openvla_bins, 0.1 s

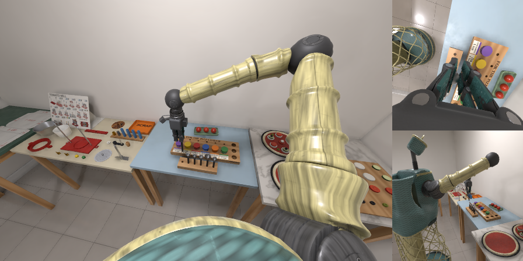R -93 38 719, -1 75 66, 19 -65 74, 13. Base. Head -24 41. Camera 740, 0 -75 -66

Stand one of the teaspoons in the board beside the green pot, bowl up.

136 116 122 128 128 128 15 128 128 128 128 128
